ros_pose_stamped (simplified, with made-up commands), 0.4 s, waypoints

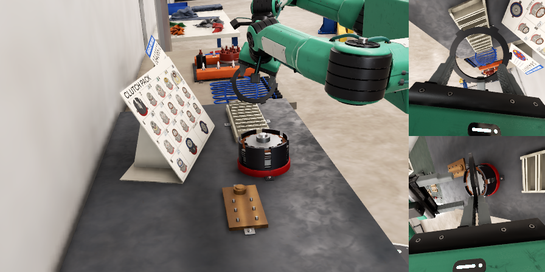R 489 -127 1120, 25 65 -72, -2 -74 -67, 6. L 504 -35 1103, 0 -71 -71, 87 -35 35, 77. Camera 699 1196 1450, -2 -92 -39, -100 5 -7
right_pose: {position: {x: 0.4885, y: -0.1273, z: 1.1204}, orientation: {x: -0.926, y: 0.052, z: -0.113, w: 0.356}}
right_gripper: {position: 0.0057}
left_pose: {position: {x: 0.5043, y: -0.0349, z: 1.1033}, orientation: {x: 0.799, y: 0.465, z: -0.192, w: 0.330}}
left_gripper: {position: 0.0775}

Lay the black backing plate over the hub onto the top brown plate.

right_pose: {position: {x: 0.4869, y: -0.1112, z: 1.1245}, orientation: {x: -0.915, y: 0.052, z: -0.120, w: 0.381}}
right_gripper: {position: 0.0004}
left_pose: {position: {x: 0.5036, y: -0.0352, z: 1.1038}, orientation: {x: 0.798, y: 0.466, z: -0.193, w: 0.331}}
